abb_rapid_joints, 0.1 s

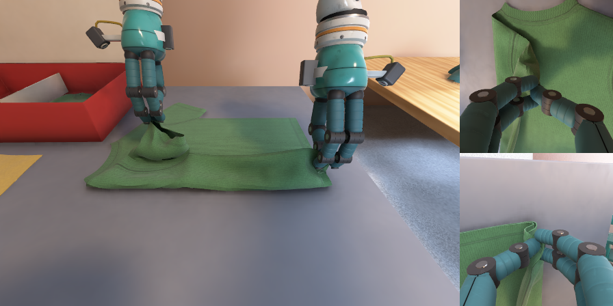R joints 105 42 -114 82 -51 71 43, 422 -140 847, -42 1 -91, -91 0 42, 0, tips 0 -4 142, 12 6 144, -12 6 145. L joints 108 32 -119 59 -43 77 32, 508 130 875, -34 0 -94, 94 0 -34, 0, tips 0 2 142, 12 -6 146, -12 -2 144. Torso joints 472. Base. Head 0 38. Camera 194 0 1036, 79 0 -62, 0 -100 0
T_ROB_R: MoveAbsJ [104.7,42.3,-114.0,82.4,-51.2,70.8,43.3], vmax, fine, tool0;
T_ROB_R: g_MoveTo 0.0;
T_ROB_R: Set_thumb [0.0,-4.1,142.5];
T_ROB_R: Set_index [11.5,6.1,144.3];
T_ROB_R: Set_middle [-11.5,6.4,144.7];
T_ROB_L: MoveAbsJ [107.8,32.5,-118.8,59.5,-42.9,77.1,31.7], vmax, fine, tool0;
T_ROB_L: g_MoveTo 0.0;
T_ROB_L: Set_thumb [0.0,1.7,141.8];
T_ROB_L: Set_index [11.5,-6.0,145.9];
T_ROB_L: Set_middle [-11.5,-2.4,143.8];
Set_torso [472.2];
Set_base [0.0,0.0,0.0];
Set_head [-0.1,38.0];

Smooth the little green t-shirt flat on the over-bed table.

T_ROB_R: MoveAbsJ [103.1,40.4,-113.3,77.5,-49.7,73.9,40.7], vmax, fine, tool0;
T_ROB_R: Set_thumb [0.0,11.7,133.4];
T_ROB_R: Set_index [11.5,-6.0,138.4];
T_ROB_R: Set_middle [-11.5,-6.2,139.2];
T_ROB_L: MoveAbsJ [105.1,29.2,-118.6,52.4,-42.5,80.2,29.3], vmax, fine, tool0;
T_ROB_L: Set_thumb [0.0,-12.1,133.8];
T_ROB_L: Set_index [11.5,9.7,137.8];
T_ROB_L: Set_middle [-11.5,8.4,138.4];
Set_base [0.0,-0.1,0.0];
Set_head [-0.2,38.0];
